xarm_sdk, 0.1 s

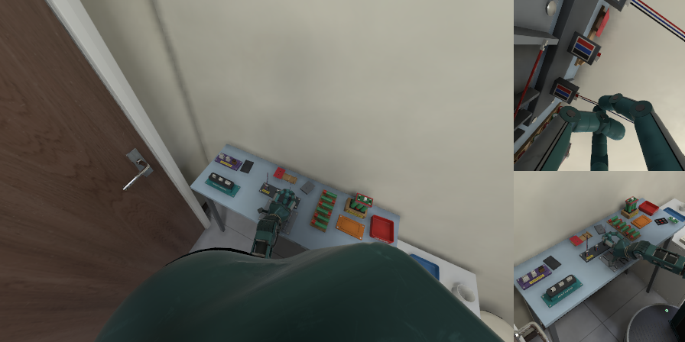R 338 -391 73, 44 -89 -10, 4 -9 100, 9, tips 0 22 118, 7 4 150, -8 4 151. Base. Head -35 55. Camera 89 -41 824, 47 -33 -82, -57 -82 0
arm.set_servo_cartesian([337.8, -391.3, 72.9, 95.7, -0.2, 26.0])
arm.set_gripper_position(53)
arm.move_thumb(0.0, 22.4, 118.3)
arm.move_index(6.5, 3.8, 150.4)
arm.move_middle(-7.7, 4.5, 150.6)
base.move(0.0, 0.0, 0.0)
head.move(-34.9, 55.0)

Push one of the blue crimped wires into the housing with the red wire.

arm.set_servo_cartesian([336.3, -395.2, 72.9, 95.7, -0.3, 26.0])
arm.set_gripper_position(0)
arm.move_thumb(0.0, 22.2, 119.1)
arm.move_index(2.9, 1.7, 148.7)
arm.move_middle(-4.1, 2.1, 148.6)
